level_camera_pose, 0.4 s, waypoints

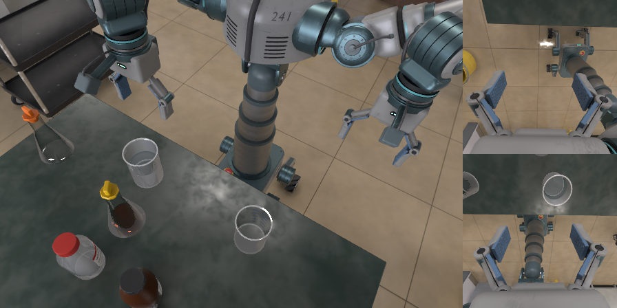R -148 426 414, 0 100 0, -87 0 49, 89. L 277 450 341, -6 100 -3, -84 -4 55, 96. Base. Camera 1553, 3 81 58, 100 -4 0
R463606354500600500413500549089 L569613335494600497416496555096 B500500500

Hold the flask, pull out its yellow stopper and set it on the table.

R459607347500600501410500544081 L570623332473595486428490569091
